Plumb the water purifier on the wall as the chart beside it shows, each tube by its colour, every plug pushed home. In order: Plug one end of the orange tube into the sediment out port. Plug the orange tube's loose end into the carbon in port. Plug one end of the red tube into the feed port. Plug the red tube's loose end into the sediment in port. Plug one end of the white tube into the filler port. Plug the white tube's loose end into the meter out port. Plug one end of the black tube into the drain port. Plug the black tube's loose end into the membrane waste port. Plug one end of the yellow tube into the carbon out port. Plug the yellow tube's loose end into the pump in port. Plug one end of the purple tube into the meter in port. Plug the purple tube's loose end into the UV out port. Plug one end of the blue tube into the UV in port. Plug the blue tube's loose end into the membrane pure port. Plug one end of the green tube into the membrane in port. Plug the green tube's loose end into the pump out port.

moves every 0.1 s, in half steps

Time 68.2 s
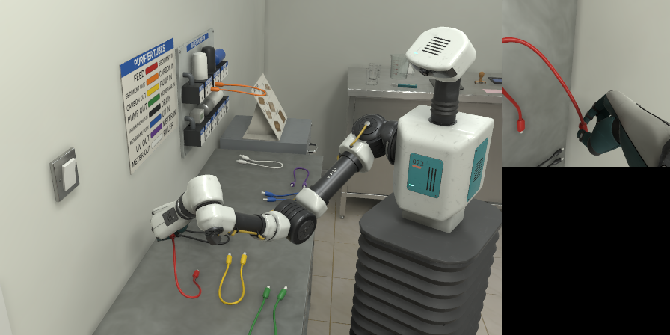C524 R448673531492570571411527464002t515535623i516559624m507545563r490543556l478542551e529670544

R464380464489444487500
R467374467490442491500
R472376470493444496500
R477384476494448500500
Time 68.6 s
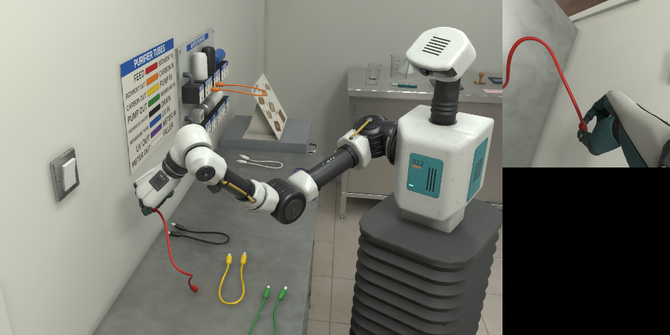C524 R440649523471575560434530431002t515535623i516559624m507545563r490543556l478542551e522652540

R485396480493452504500
R489408485495458505500
R494426490497468505500
R498444493497478505500
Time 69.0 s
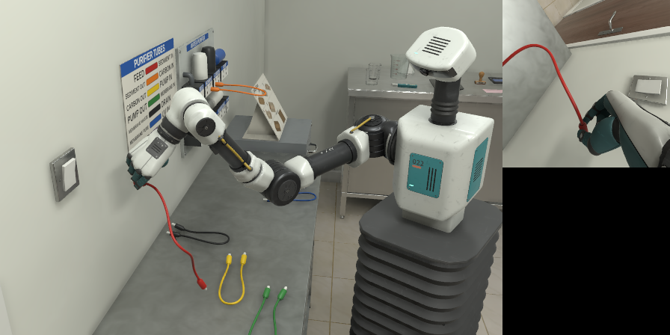C524 R436630519453576546457526413002t515535623i516559624m507545563r490543556l478542551e518640540

R499468496497488503500
hold
R504496499500498500500
R504496501
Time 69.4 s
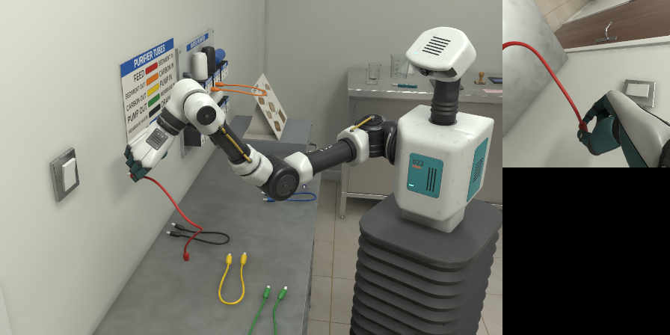C524 R435627518450576542462524411002t515535623i516559624m507545563r490543556l478542551e517638540

R504496501
hold
hold
hold
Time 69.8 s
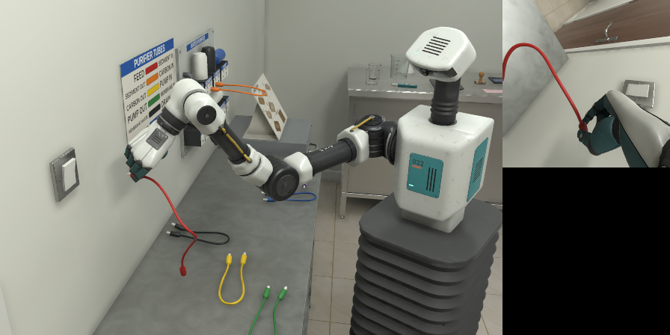C524 R435627518450576542462524411002t515535623i516559624m507545563r490543556l478542551e517638540

hold
B496498497
B489496491
B480492484
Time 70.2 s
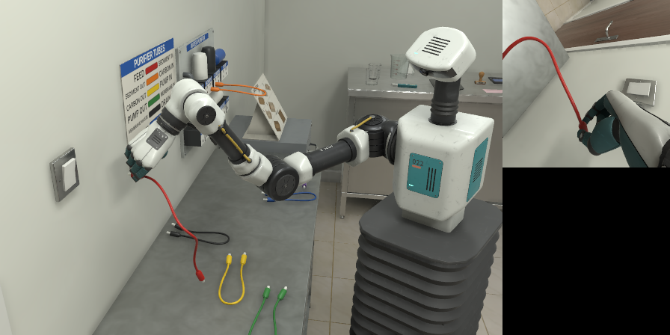C524 R435627521450575543461525411002t515535623i516559624m507545563r490543556l478542551e518638543

B471489477
B463485471
Rt504532484i507467481 B457483466
B451482462
